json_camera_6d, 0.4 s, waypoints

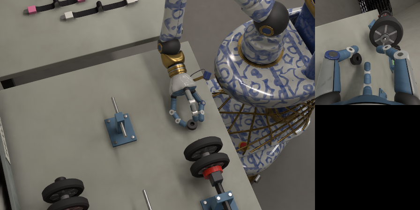R 112 44 1667, 30 94 -17, -76 13 -64, 50, tips 0 -34 147, 28 16 146, -29 16 147. Base. Camera 1537, 3 -47 -88
{"arm": {"position": [0.112, 0.044, 1.667], "rotation": [0.576, -0.319, -0.752, -0.761, 0.127, -0.636], "gripper": 0.050, "thumb": [0.000, -0.034, 0.147], "index": [0.028, 0.016, 0.146], "middle": [-0.029, 0.016, 0.147]}, "base": [0.000, 0.000, 0.000]}

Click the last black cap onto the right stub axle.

{"arm": {"position": [0.112, 0.055, 1.685], "rotation": [0.579, -0.317, -0.751, -0.759, 0.129, -0.639], "gripper": 0.050, "thumb": [0.000, -0.034, 0.147], "index": [0.028, 0.016, 0.147], "middle": [-0.029, 0.016, 0.147]}, "base": [0.000, 0.000, 0.000]}
